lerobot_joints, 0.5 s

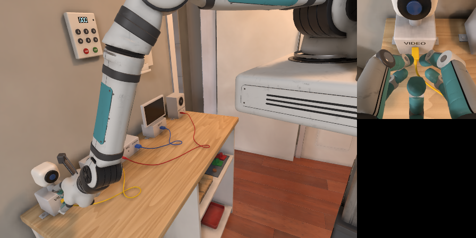R joints -54 74 85 55 -36 121, 562 488 75, 75 21 -63, -33 -71 -63, 27, tips 0 -21 147, 19 -6 147, 13 19 147, 13 -17 94, -21 -7 147. Torso joints 868. Base. Camera -38 570 512, 67 -63 -39, -71 -70 -9
{"j1.pos": -54.2, "j2.pos": 73.7, "j3.pos": 85.0, "j4.pos": 55.2, "j5.pos": -36.4, "j6.pos": 121.3, "grip.pos": 17, "thumb_x.pos": 0.0, "thumb_y.pos": -20.6, "thumb_z.pos": 147.1, "index_x.pos": 19.3, "index_y.pos": -6.0, "index_z.pos": 146.6, "middle_x.pos": 12.7, "middle_y.pos": 18.6, "middle_z.pos": 146.9, "ring_x.pos": 12.5, "ring_y.pos": -17.2, "ring_z.pos": 93.5, "little_x.pos": -21.5, "little_y.pos": -6.8, "little_z.pos": 146.8, "t1.pos": 867.7, "forward.pos": 0.0, "left.pos": 0.0, "turn_left.pos": 0.0}

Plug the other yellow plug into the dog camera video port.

{"j1.pos": -53.8, "j2.pos": 53.3, "j3.pos": 102.1, "j4.pos": 87.7, "j5.pos": -18.8, "j6.pos": 90.1, "grip.pos": 17, "thumb_x.pos": 0.0, "thumb_y.pos": -20.5, "thumb_z.pos": 147.1, "index_x.pos": 19.4, "index_y.pos": -6.4, "index_z.pos": 146.4, "middle_x.pos": 12.4, "middle_y.pos": 18.6, "middle_z.pos": 147.1, "ring_x.pos": 12.6, "ring_y.pos": -17.3, "ring_z.pos": 93.3, "little_x.pos": -21.3, "little_y.pos": -6.9, "little_z.pos": 146.8, "t1.pos": 867.6, "forward.pos": -0.1, "left.pos": -0.1, "turn_left.pos": 0.0}
